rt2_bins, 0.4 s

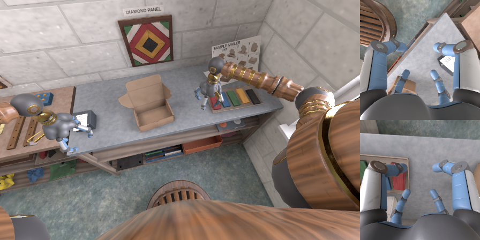R 634 -315 937, 0 -2 -100, 65 76 -1, 95, tips 0 -57 179, 57 0 179, 0 57 179, -56 0 179. L 512 448 995, 0 -1 -100, 4 100 -1, 100, tips 0 59 179, 60 0 178, 0 -60 179, -60 0 179. Base. Camera 96 -1 1693, 49 -12 -86, -22 -97 1

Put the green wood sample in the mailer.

0 130 123 125 129 128 128 132 128 128 128 128 128 128 128 128 128 128 128 128 130 122 130 129 128 128 124 128 128 128 128 128 128 128 128 128 128 128 128 150 61 113
